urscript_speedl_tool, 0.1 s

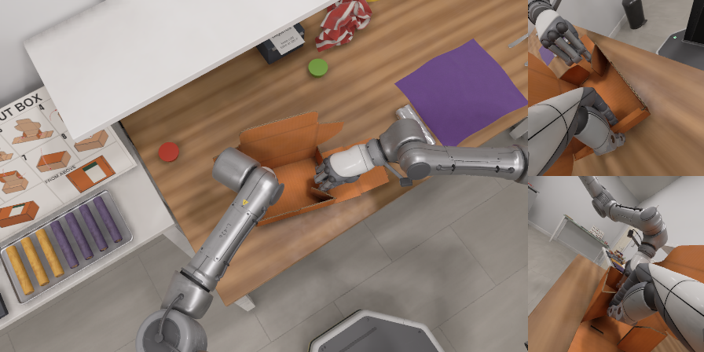R 113 1083 339, -44 89 -13, -86 -46 -25, 0, tips 17 42 134, 19 55 135, 7 47 74, -11 45 65. L -68 1100 318, -40 92 -4, -87 -39 -28, 0, tips 16 -38 134, 18 -59 134, 7 -48 68, -11 -46 61. Base. Camera 1136, -3 95 32, 100 3 0

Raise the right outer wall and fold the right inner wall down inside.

speedl(in_tool([-0.019, -0.097, -0.054, 0.00, 0.00, 0.00]), a=5) # right
rq_move(255) # right
set_thumb([0.000, 0.000, 0.000]) # right
set_index([0.000, 0.000, 0.000]) # right
set_middle([0.000, 0.000, 0.000]) # right
set_ring([0.000, 0.000, 0.000]) # right
speedl(in_tool([0.000, 0.000, 0.000, 0.00, 0.00, 0.00]), a=5) # left
rq_move(255) # left
set_thumb([0.000, 0.000, 0.000]) # left
set_index([0.000, 0.000, 0.000]) # left
set_middle([0.000, 0.000, 0.000]) # left
set_ring([0.000, 0.000, 0.000]) # left
set_base([0.000, 0.000, 0.00])
